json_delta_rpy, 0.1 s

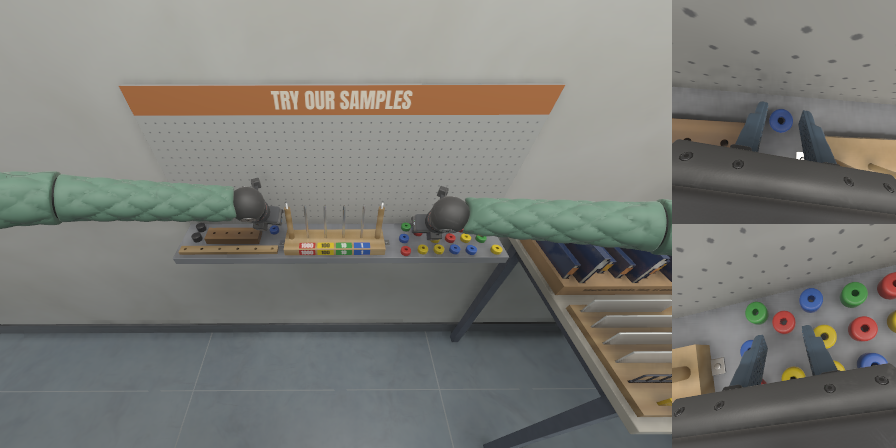R 746 -278 51, 57 0 -82, -1 -100 0, 42. L 790 200 50, 57 -8 -82, -14 -99 0, 38. Base. Head 0 44. Camera 146 -1 663, 72 -1 -70, -1 -100 0

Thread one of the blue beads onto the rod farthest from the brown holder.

{"left": {"position": {"x": 0.7, "y": -0.1, "z": -0.2}, "rotation": {"roll": -0.4, "pitch": 0.0, "yaw": -0.1}, "grip": 0.38}}
